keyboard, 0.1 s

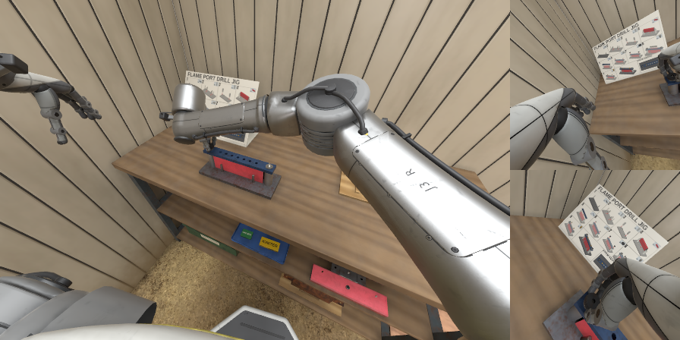R -175 388 541, 0 100 -2, 9 2 100, 26, tips 15 29 134, 26 71 135, 6 71 136, -12 47 60. L -456 227 400, 0 100 0, 12 0 -99, 104, tips 9 10 133, 25 -112 135, 6 -113 135, -11 -113 131. Base. Camera 510, 0 69 72, 100 0 0

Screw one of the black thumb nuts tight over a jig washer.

R> r1 thumb 0 -2 0 index 0 3 0 middle 0 3 0
